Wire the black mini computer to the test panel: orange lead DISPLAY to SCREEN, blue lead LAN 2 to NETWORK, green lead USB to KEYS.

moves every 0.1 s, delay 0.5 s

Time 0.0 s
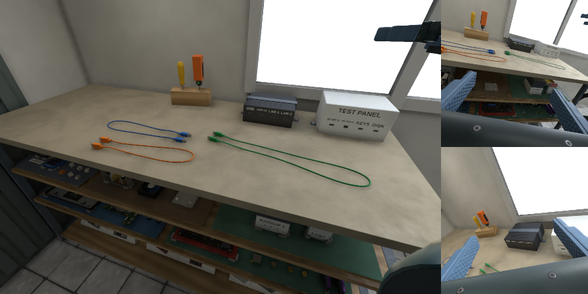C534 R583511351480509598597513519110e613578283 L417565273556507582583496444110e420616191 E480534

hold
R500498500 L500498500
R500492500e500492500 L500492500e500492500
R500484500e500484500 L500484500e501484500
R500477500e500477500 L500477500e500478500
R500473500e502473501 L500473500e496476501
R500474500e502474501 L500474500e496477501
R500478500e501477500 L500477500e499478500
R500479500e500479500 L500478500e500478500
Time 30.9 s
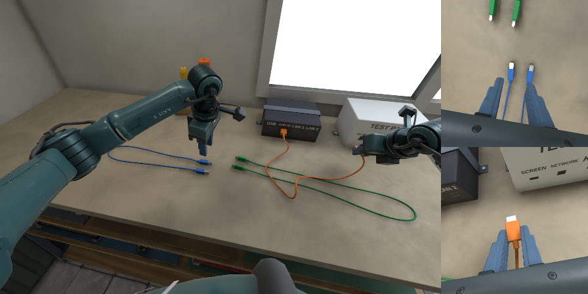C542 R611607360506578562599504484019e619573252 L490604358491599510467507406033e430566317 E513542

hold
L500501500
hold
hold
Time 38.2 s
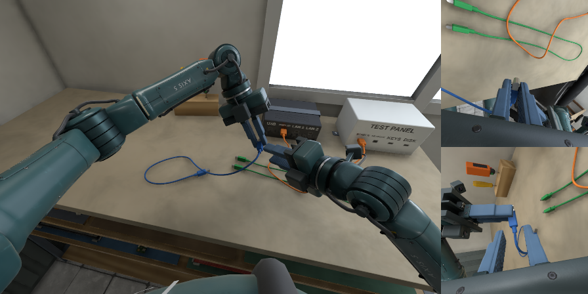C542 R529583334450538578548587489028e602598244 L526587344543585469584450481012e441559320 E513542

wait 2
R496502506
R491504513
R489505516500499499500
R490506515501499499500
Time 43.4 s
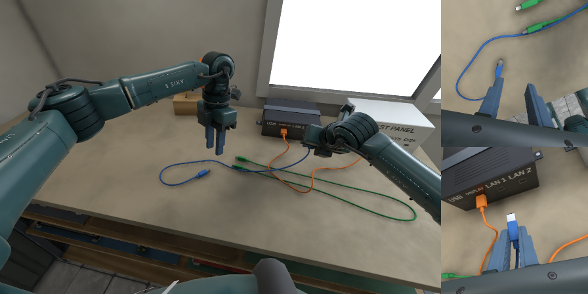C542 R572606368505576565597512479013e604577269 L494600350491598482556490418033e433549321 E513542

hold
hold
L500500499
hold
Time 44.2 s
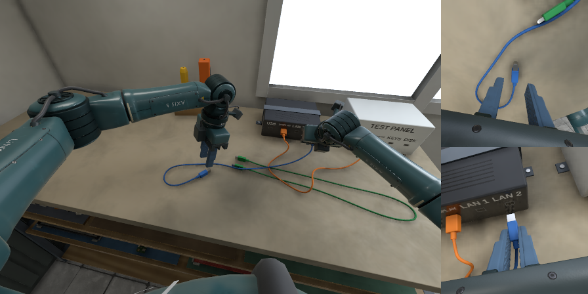C542 R578613378513576563598500479013e599576274 L489609351481598491542500409033e432552321 E513542

R501500508
R502500508
R502500508
R501500505
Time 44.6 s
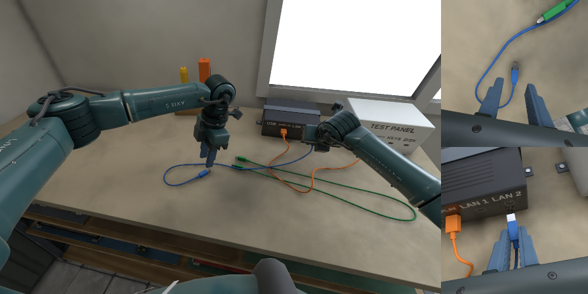C542 R579613379514576563598500479013e598576275 L489609351481598491542500409033e432552321 E513542

hold
hold
R502500506 L500505501500497500500
R503500510 L500510501500494500500
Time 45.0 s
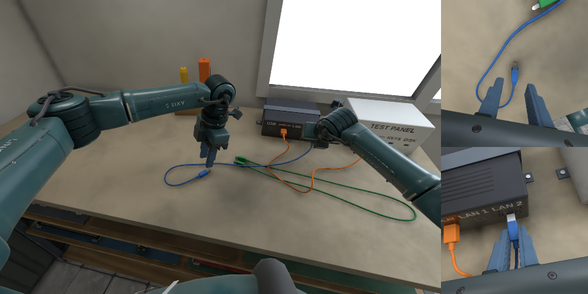C542 R579613383515576563598500478013e596575277 L489609351481598491543500409033e432552321 E513542

R503500511500500500500 L500515501499492500500
R503500510 L500515501499491500500
L500515501500491500500
L500514501500492500500
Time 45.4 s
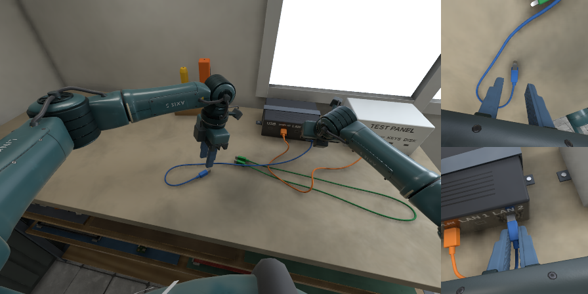C542 R579613384515576563598500478013e595575278 L489609351481598491543500410033e432552321 E513542

R501500502 L500513502500495500500
R500500499 L500513501
R500500498 L500511500
L500508500
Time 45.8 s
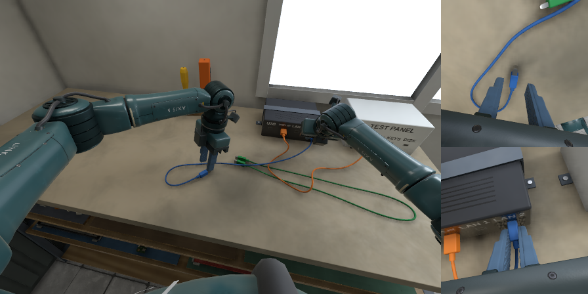C542 R580613386514577562598500478013e593573280 L489615351483598488553499415033e433555321 E513542

hold
hold
hold
R500500498500500500512 L500500500500499500467
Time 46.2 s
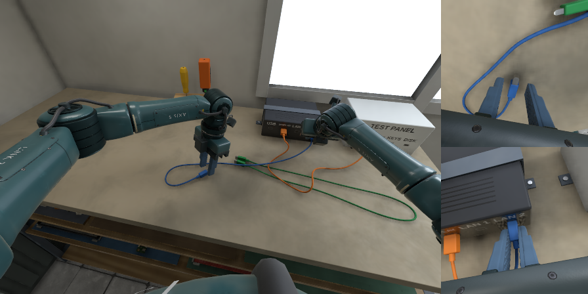C542 R580613385514576563598500478013e594574279 L489620351483598487558499419033e433558320 E513542

hold
R500500499
hold
hold
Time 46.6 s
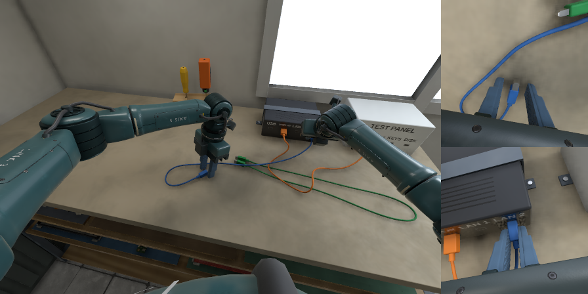C542 R580613386514576563598500478013e594574279 L489622351483598488558500419033e434558320 E513542

hold
R499495496 L500495500
R497487490 L500486500
R494480481500500503500 L502478499499498499500
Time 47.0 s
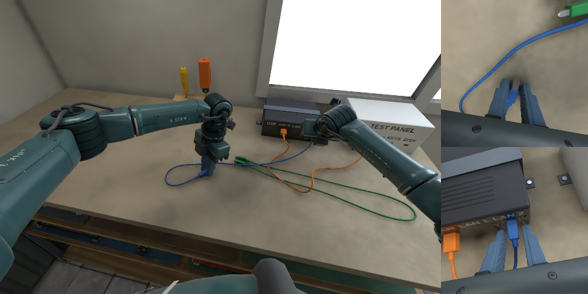C542 R580613385514576563598500478025e594574279 L489622351483598487559500419013e434558320 E513542

R488476474502500509500 L506475498498495497500
R482475469503500515503 L512476497496491494500
R476477466504500518500 L517478496495489493500
R473480465504500519500 L520480496495488493500
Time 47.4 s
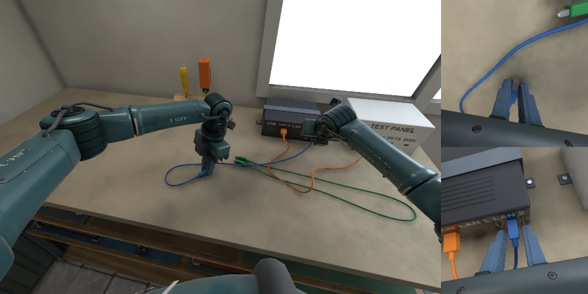C542 R580611384514576563598500478025e596574278 L489620351483598487559499419012e433557320 E513542

R470482465504501519500 L522482495495487492500
R470483465504501519500e513509477 L523483495495487492500
R468484465504500520500 L524483495495488492500
R469484465504500520500 L524483496495488492500
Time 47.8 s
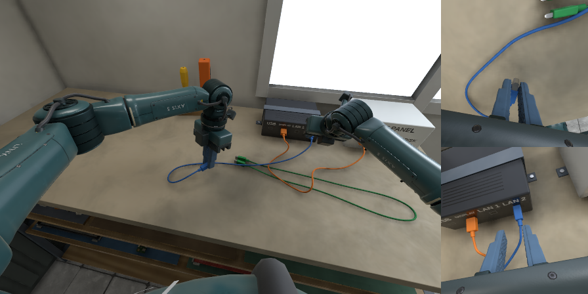C542 R574601373503575566597514479028e605576269 L492611350490598483566493425012e433554321 E513542

R469484466504500520500 L524484496495488492500
R469484466504500519500 L524484496495487492500
R469485466504500519500 L524484496495487492500
R468485467504500519500 L524484496495488492500
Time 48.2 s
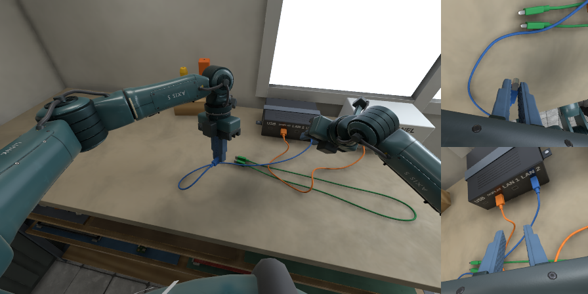C542 R563595360487570570590537479028e609579262 L500604348503597476576482437012e435554321 E513542

R466484467504500519500 L524484496495488492500
R467486474504500518500 L523485496495488492500
R469492485503500515500e487519491 L520487497495490493500
R475499497502500510500 L516490498496492495500
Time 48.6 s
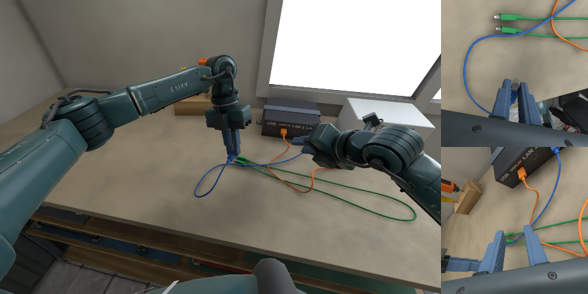C542 R549587344467558575574565483028e612586250 L512596346521593471583467455012e438554321 E513542

R482504507501500505500 L512492499498494496500
R490505510 L508495499499496497500
hold
hold
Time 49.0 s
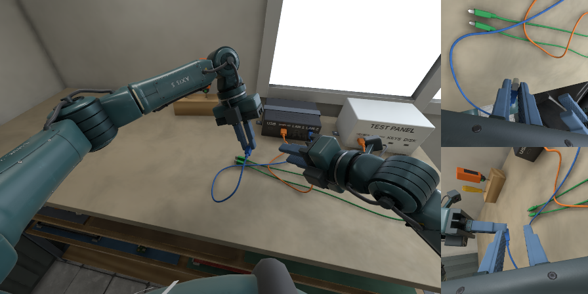C542 R535582332454543578555583487028e607594243 L521590345536588469585455473012e439554321 E513542

hold
hold
hold
R497503507501499500500
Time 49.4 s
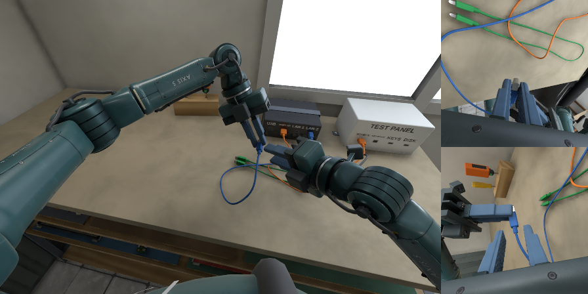C542 R528583334451538578549586488028e603598246 L526587344543585469585450481012e440555321 E513542

R493506513
R491507515
R491506514500499500500
R493505511
R495504507
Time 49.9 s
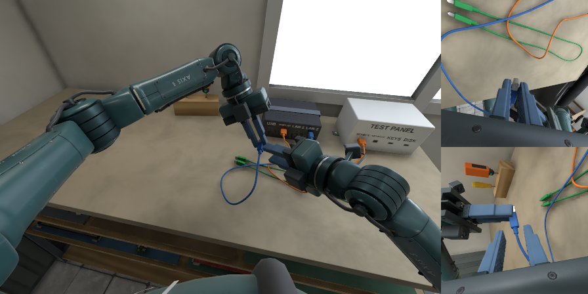C542 R528583334451538578549586488028e603598246 L526587344543585469585450481012e440555321 E513542

R498502504
hold
hold
R500500500500500500472
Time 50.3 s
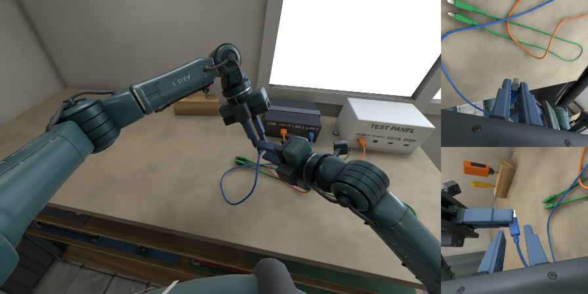C542 R525586341450538578549586490028e599599250 L526587344543585469585450481012e440555321 E513542

hold
hold
hold
hold
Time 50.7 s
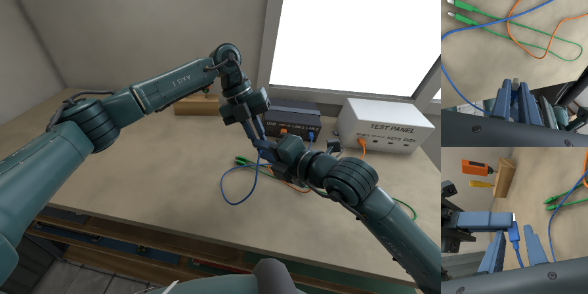C542 R524586342450538578549586489028e598599250 L526587344543585469585450481012e440555321 E513542

hold
hold
hold
L500500500500500500515
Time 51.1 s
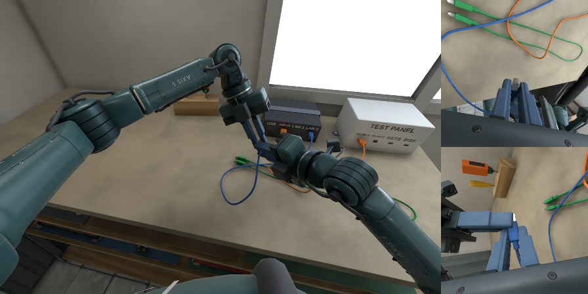C542 R524586342450538578549586490013e598599250 L526587344543585469585450481012e440555321 E513542

hold
hold
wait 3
L497495502
L493486505
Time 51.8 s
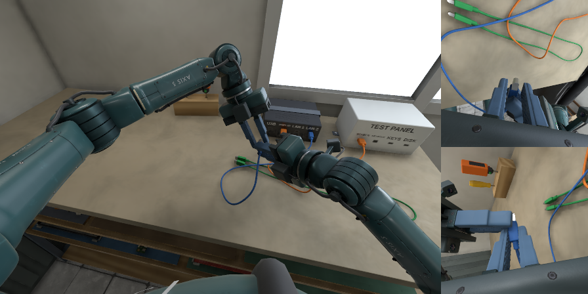C542 R524587342450538578549586489013e598599250 L526587344543585469585450481027e440555321 E513542

R504500500500500499500 L490479508502502499500
R513502502500500496500 L489478508504506497500
R525505504499500493500e519486498 L489484509507509496500
R535508505498500490500e525480496 L490490511509512495500
R541509506497500489500e526478495 L492498512510514494503
R544509507497500488500e524478494 L494504512510515493500
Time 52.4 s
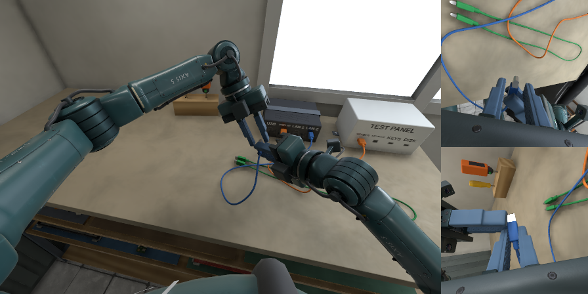C542 R524587342450538578549586489013e598599250 L524583345543585469584450481027e439552322 E513542

R544510507497500488500e522479494 L496509511510514493500
R545510507497500487500 L497510510510514493500
R546510507497500487500 L497511509511514494500
R545509507497500487500 L498512509511515494500
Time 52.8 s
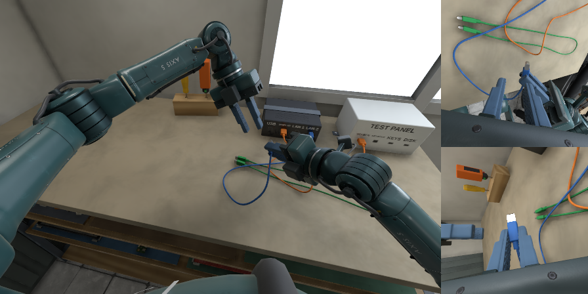C542 R535589344455545577559580488013e607592249 L520577349544585472577448463027e437550322 E513542

R545509507497500488500 L498513508510515494500
R544510507497500488500 L499513508510514493500
R545510507498501488500 L499512508510514493500
R544510507498500487500 L498513507510514493500
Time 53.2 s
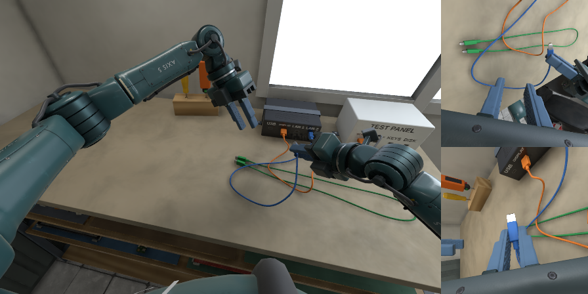C542 R554593346463555575572568485013e616583246 L518581354547584474562447441030e436553321 E513542

R545509507497500487500 L499513507511514493500
R545509508497500487500 L499513507511514494500
R545509508497500488500 L499513508511514494500
R545509508498500488500 L499512507510514494500
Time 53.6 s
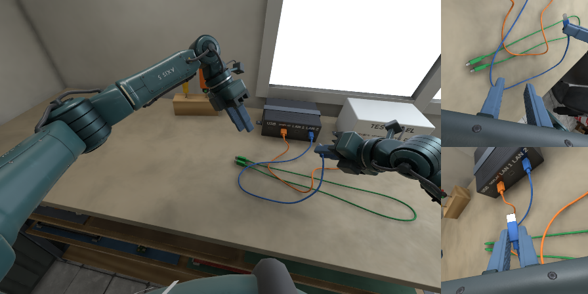C542 R572596349474564572582554482013e620578244 L517586357550583476542453423030e435556321 E513542

R544509508498501487500 L499513506510514493500
R545509509497501487500 L499513506510515493500
R545510510497500487500 L499513507510515493500
R545510510497500487500 L500513507510514494500
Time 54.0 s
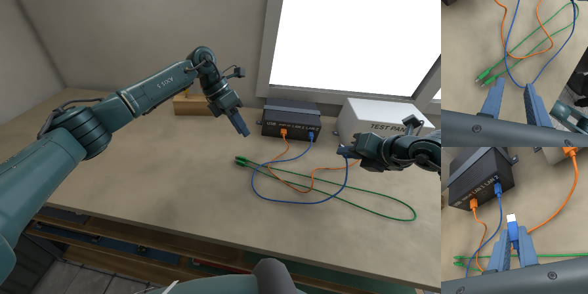C542 R591600352486570570591537481013e622574244 L517591360553582478521463410030e435559320 E513542

R541510511498500488500 L500513506511514494500
R536509512498500489500 L499513505511514493500
R529511514498500491500 L499513505510513494500
R516511517499500495500 L499511504508512495500
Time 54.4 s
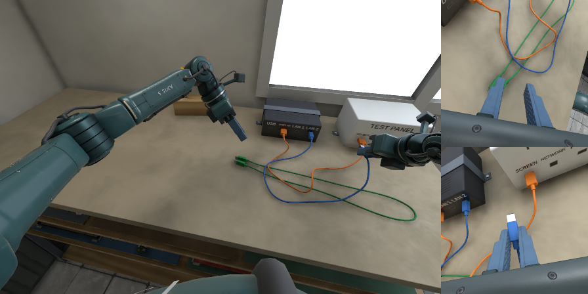C542 R610604356499574567596520479013e622572246 L517596363556580478498475403030e436562319 E513542

R507510517 L500510503506509496500
R503508514 L500512501504505497500
R502505508 L500511500502502499500
hold
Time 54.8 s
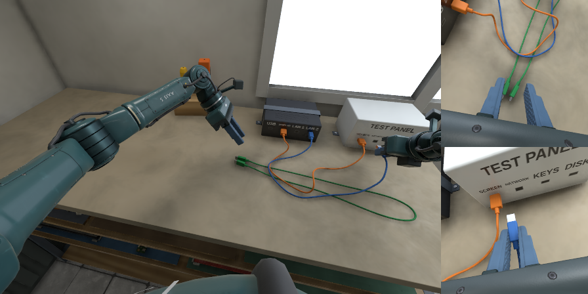C542 R626608361512576564598503479013e620571251 L516602366560577478476491403030e437565319 E513542

L500501500
R500500500
hold
R500501502
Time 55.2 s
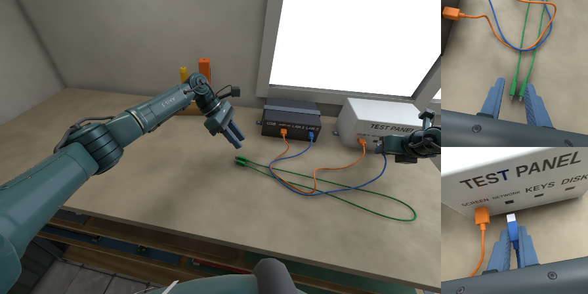C542 R630612367513576563598500479013e617572257 L516607366561576477465500406030e439567318 E513542

R501501506
R502501508
R502501508
R502500508500500499500
R501499508
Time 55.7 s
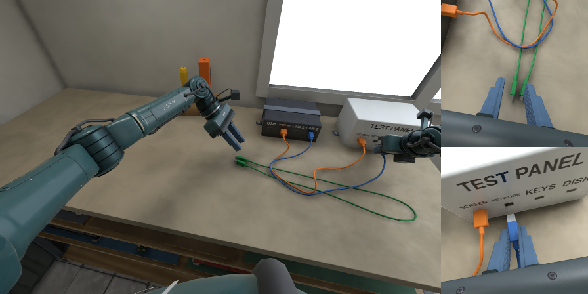C542 R630613367514576564598500479013e616572257 L516607367561576477465500406030e439567318 E513542

R501500506
R501500503
hold
hold
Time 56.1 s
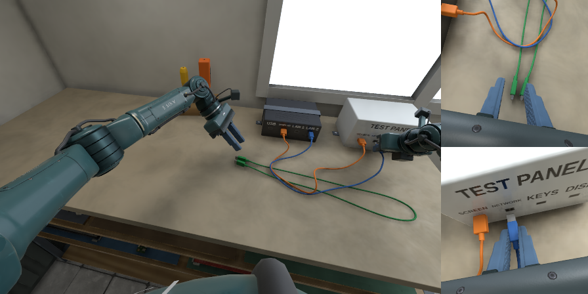C542 R631613370514576564598500479013e615572260 L516607367561576477465500406030e439567318 E513542

R501501506 L495507502500500500487
R502500510 L489514504
R502500511 L484522505
R502501510 L485525505500501500500
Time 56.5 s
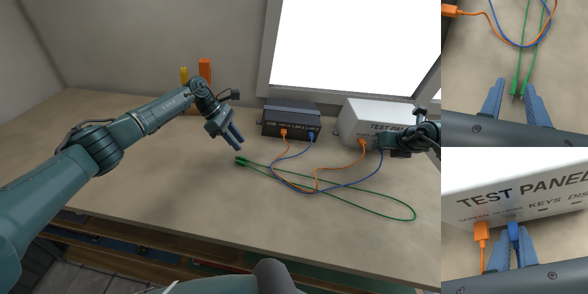C542 R631613372514576564598499479013e613571263 L516607367561576477465500406030e439567318 E513542

R502501509 L495523502
L505517498
R500501502 L512510496
R500501499 L513505496
R499501498 L512501496
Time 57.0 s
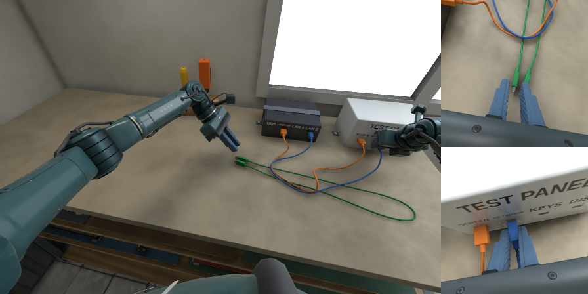C542 R632613375514576563598500479013e611570266 L512614368561576477465500406017e438570317 E513542

L509501496
L505501498
hold
hold
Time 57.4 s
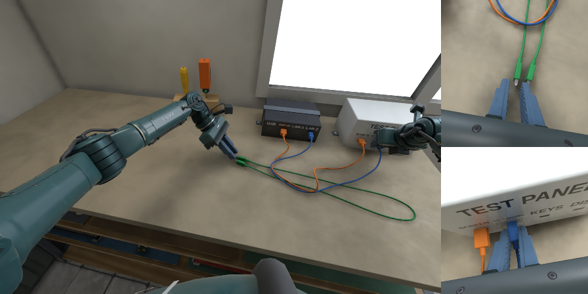C542 R632613374514576563598499479013e612570265 L514619367561576477464500407017e440571317 E513542

hold
R500500500500500500500
hold
hold
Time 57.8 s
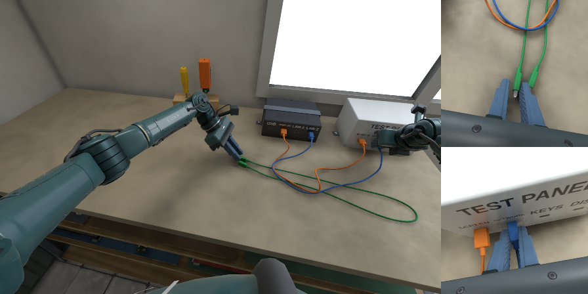C542 R632613374514576564598499479013e612571265 L516619366561576477464500407017e441571316 E513542

hold
R500500499500500500512 L500502499500500500483
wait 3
R499497498 L500497501
R498490491 L500489501
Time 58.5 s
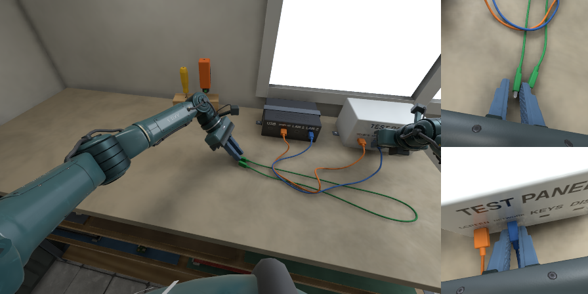C542 R632613374515575564598499479014e612571265 L517619366561576477464500407014e441571316 E513542

R492482483499499502500 L501480500501501499500
R482475477499495506500 L501476498504504497500
R469473475498491510506 L502477496507506494500
R458476476498489512500 L503480493508508493500
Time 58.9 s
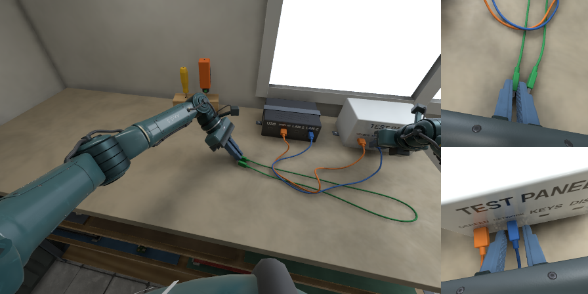C542 R631612374514576564598499479025e612571264 L517619366561576477464500407008e441571316 E513542

R451481479497488513500 L504483491509509492500
R447482480497488513500 L505484489510510492500
R446484481497488513500 L505486488509509492500
R445484481498488514500 L506485488509509492500
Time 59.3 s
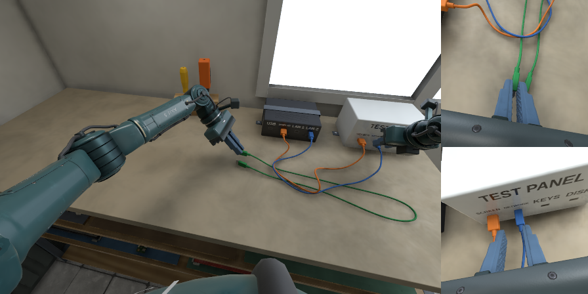C542 R624603365505577564599506485025e619569256 L517611365563575478460507409008e437570317 E513542

R446484482498487514500 L506486487509510492500
R446485483497487514500 L505487487510510492500
R444485483497487514500 L505486487510509492500
R444485482498488514500 L505486487509509492500
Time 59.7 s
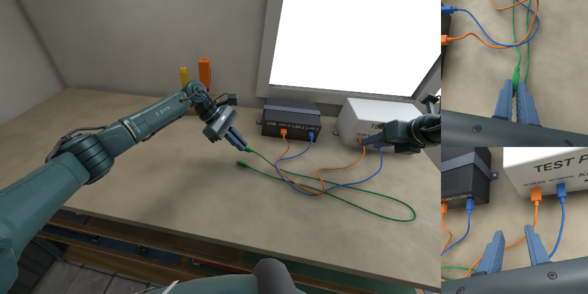C542 R603595357481578560597523501031e622569251 L519604361568570479450524417008e432571316 E513542

R445485482498488514500 L506487486509510492500
R446486483497488513500 L506487486509510492500
R445487483497487513500 L506486486510509492500
R445487483498487514500 L505487485510509492500
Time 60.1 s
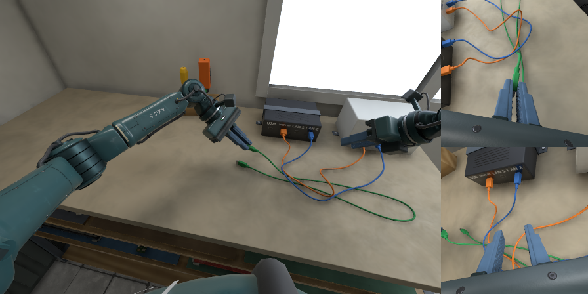C542 R581589350456574552589542516031e621570251 L521598355573565479443541429008e428573314 E513542

R448490485498489513500 L505488486509509493500
R454495490498491511500 L505489488508508494500
R463501496499493508500 L504491490506507495500
R473506501 L503493492505505495500
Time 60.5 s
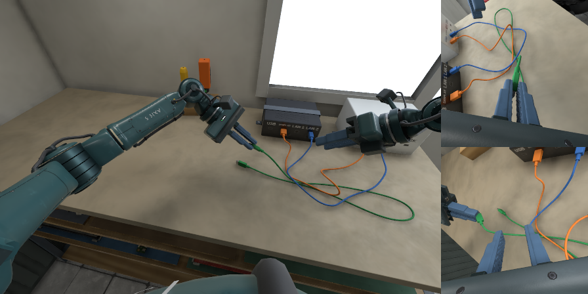C542 R558583342435565540576558529031e618574254 L524593349577559477440556444008e426575313 E513542

R483508503 L502495495503504497500
R493505502500500500500 L501498497
hold
hold
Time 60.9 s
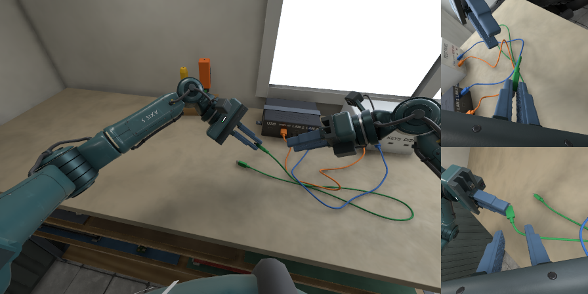C542 R538581338421554528561570537031e612579259 L525588344579555474439568458008e425576312 E513542

hold
R495504502500499500500
R489508503499498500500
R486509504
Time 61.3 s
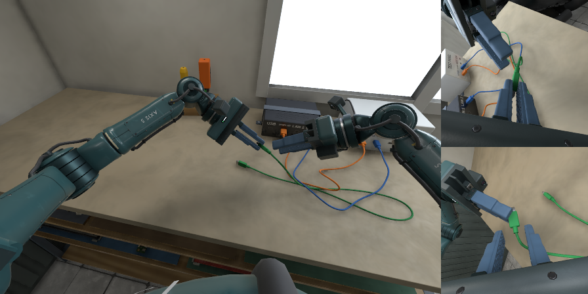C542 R534583339420554528560570538031e609580261 L526587343580554473440570462008e425576312 E513542

R488508504
R491507503
R493505502
R496503501
hold
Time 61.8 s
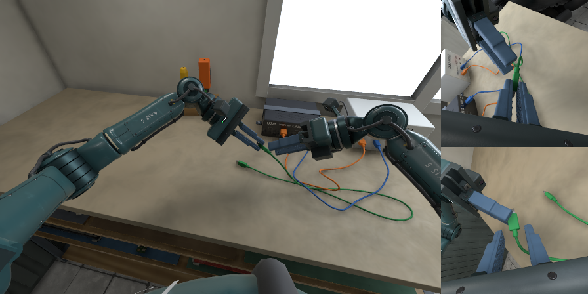C542 R531586340420554526559571538031e607581263 L526587343580554473440570462008e425576312 E513542

hold
R500499500500500500469
hold
hold
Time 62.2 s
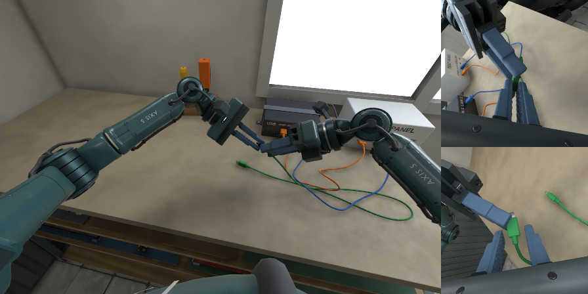C542 R527588341420554526560571538031e605582264 L526587343580554473440570462008e425576312 E513542

R500500500
hold
hold
hold
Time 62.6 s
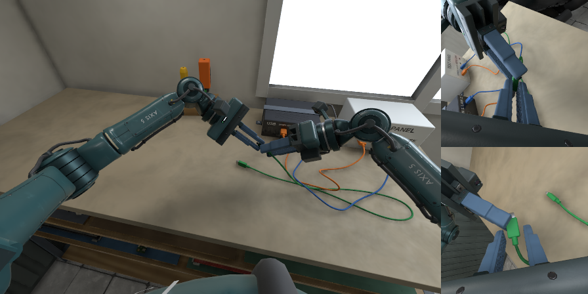C542 R527588341420554526560571538018e605582264 L526587343580554473440570462008e425576312 E513542

hold
L500500500501500499515
hold
L500500500500500500500
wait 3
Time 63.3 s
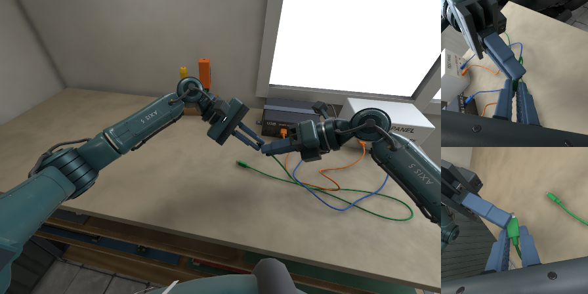C542 R527588341420554526560571538016e605582264 L526587343580554473440571462008e425576311 E513542

L497497501
L491493503
R501502502500501499500 L484489505500499500500
R502504507501503496500 L479488507498498502500
R504507513502507493500 L479489508496497504500
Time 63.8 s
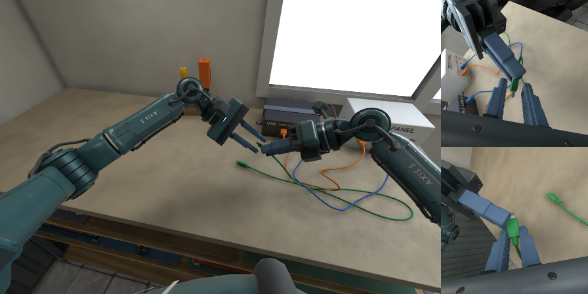C542 R527588341420554526560571538016e605582264 L526587343580554473440571462023e425576311 E513542

R505510519502510490500 L483493508494495506500
R507513522502511488500 L486497508492494507506
R508513523502512487500 L488501508491493508500
R509513523503512487500 L488503510491493508500
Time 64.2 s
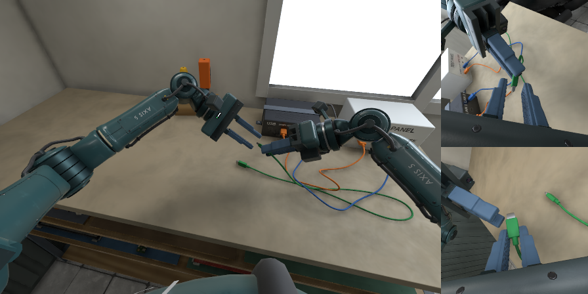C542 R528589342421555527562569537016e605582264 L520583345580554474440570461023e421574311 E513542

R508513522503512487500 L489505510492493508500
R508513523503513487500 L489506511492493508500
R508512523503513487500 L490506510492493508500
R509511522503512487500 L491507510492493508500
